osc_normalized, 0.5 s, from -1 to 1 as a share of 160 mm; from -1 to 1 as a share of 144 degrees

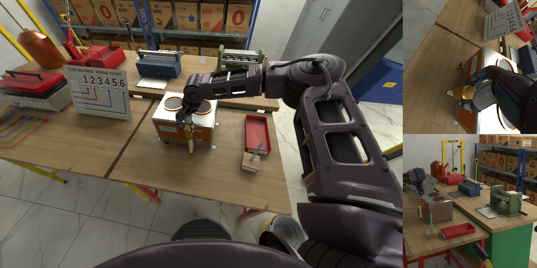R 482 44 229, -18 -24 -95, 56 77 -30, 28, tips 14 19 104, 20 60 105, 5 60 105, -8 35 48, -18 34 43. Base. Camera 126 -3 651, 61 -1 -79, -2 -100 0

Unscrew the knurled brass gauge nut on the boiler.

[0.001, -0.001, 0.002, 0.001, -0.003, 0.443, 0.65, -0.007, -0.004, 0.005, 0.000, 0.000, 0.000, 0.000, 0.000, 0.000, 0.001, 0.008, -0.007, 0.000, 0.000, 0.000, 0.000, 0.000, 0.000]
